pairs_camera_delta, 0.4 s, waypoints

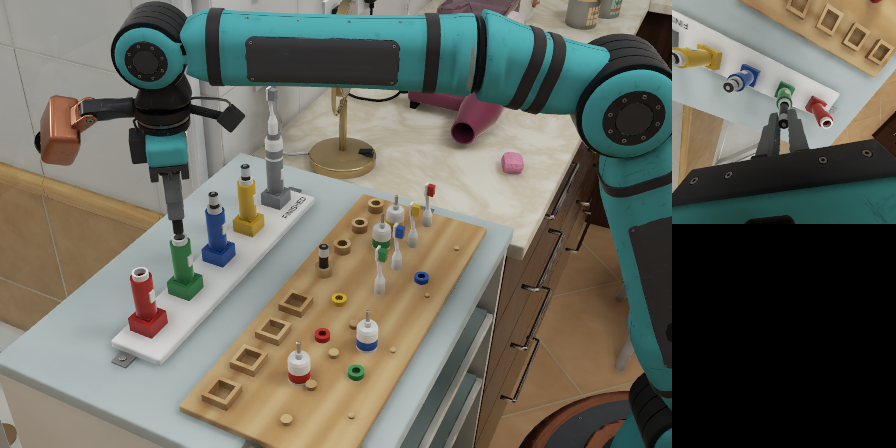R -212 -24 1047, -1 81 58, 20 57 -80, 12. Camera 735, 1 -82 -58

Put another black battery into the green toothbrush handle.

position x=+0 y=+4 z=+3 grip=-12
